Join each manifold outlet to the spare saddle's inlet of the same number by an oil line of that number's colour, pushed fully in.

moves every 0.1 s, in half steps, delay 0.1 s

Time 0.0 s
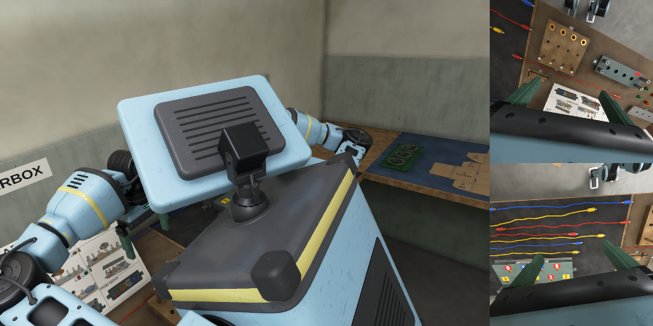C527 R509637486500600500449500414110e581608485 L429630412500600501449500414110e401594341

hold
R500492500 L500492500
R500476500501500502500e499490503 L502474499501500502500e507492503
R502458499e499478503 L502454499e509480504
R500452500501500502500e497470502 L502450499501500502500e513472501
R500462500e497470502 L500464500e511472498
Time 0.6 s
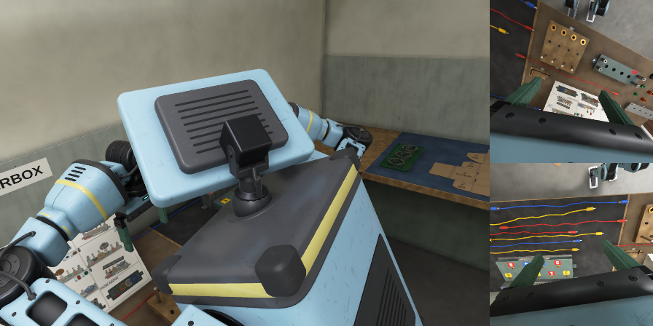C527 R509629486499600500449500414110e580604485 L430622411498600501450500414110e402590342

R500468500e500470500 L500470500e512472497
R501472502e502468499 L498474501e511474495
R501482502499500498500e503466498 L498486501499500498500e511480495
R500500500e502480499 L498504501e507494496
Re498500501 L498508501499500498500e503502498
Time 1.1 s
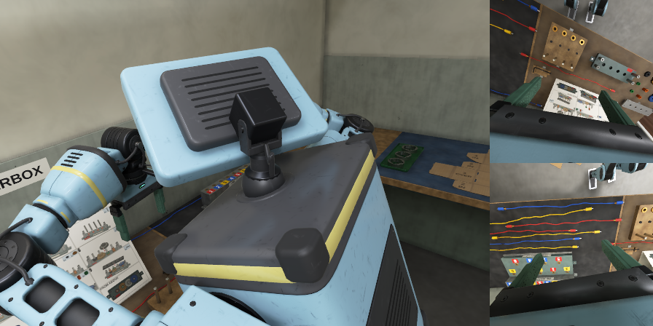C527 R509623486500600500449500414110e581596485 L429617412499600501450500414110e405584341

hold
R500500500500500500500
hold
hold
R500498500 B500498500
